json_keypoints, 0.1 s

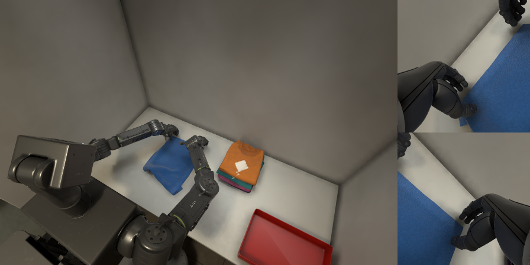R 659 -18 36, 3 1 -100, 99 11 3, 33, tips 13 16 105, 18 62 105, 3 62 105, -11 63 102, -23 65 92. L 647 158 37, 3 -1 -100, -98 18 -3, 34, tips 13 -16 105, 17 -63 105, 3 -63 105, -10 -63 102, -24 -65 92. Base. Camera 41 -376 1069, 54 31 -78, 49 -87 -1
{"right": {"points": [655.0, -18.5, 156.0, 632.6, -20.7, 35.2, 685.5, -14.8, 37.0], "thumb": [12.7, 16.4, 104.6], "index": [17.7, 62.2, 105.5], "middle": [3.1, 62.4, 105.2], "ring": [-10.9, 62.6, 101.9], "little": [-23.4, 64.7, 92.0]}, "left": {"points": [642.6, 159.0, 156.5, 620.0, 162.8, 35.6, 673.1, 153.1, 37.4], "thumb": [12.5, -16.1, 104.6], "index": [17.4, -62.5, 105.3], "middle": [3.2, -62.8, 105.2], "ring": [-10.4, -63.0, 102.0], "little": [-23.6, -65.1, 92.0]}, "base": [0.0, 0.0, 0.000]}

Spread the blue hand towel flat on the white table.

{"right": {"points": [654.6, -18.6, 153.9, 632.6, -20.6, 32.9, 685.6, -15.0, 35.0], "thumb": [12.8, 16.2, 104.6], "index": [17.7, 61.9, 105.4], "middle": [3.2, 62.0, 105.1], "ring": [-10.8, 62.7, 101.8], "little": [-23.3, 64.9, 92.0]}, "left": {"points": [642.9, 158.9, 154.6, 620.1, 162.6, 33.8, 673.2, 153.3, 35.5], "thumb": [12.6, -15.4, 104.5], "index": [17.5, -62.4, 105.3], "middle": [3.1, -62.7, 105.2], "ring": [-10.4, -63.3, 101.9], "little": [-23.5, -64.9, 92.1]}}
